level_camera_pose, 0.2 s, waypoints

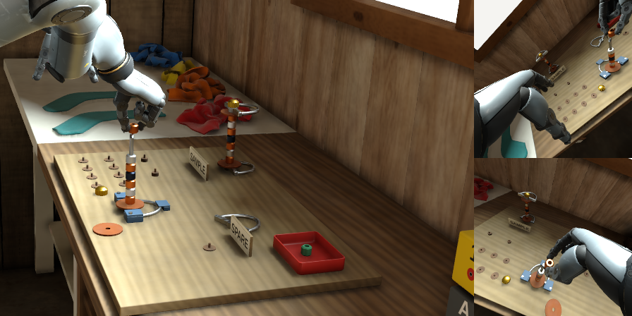R -165 428 1443, -18 94 29, 94 8 32, 6, tips 16 30 123, 25 59 125, 6 45 64, -14 43 56. L -341 389 1656, -1 100 0, -97 -1 -23, 96, tips 17 13 122, 29 -106 123, 6 -107 125, -18 -107 121. Base. Camera 630, 2 32 95, 100 -7 0
R459607611482594529594508532006t500500500i500500500m500500500r500500500 L415597664499600500403499477096t500500500i500500500m500500500r500500500 B500500500

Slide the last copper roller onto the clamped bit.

R458607612482594529594508532000t503510497i499490497m500499501
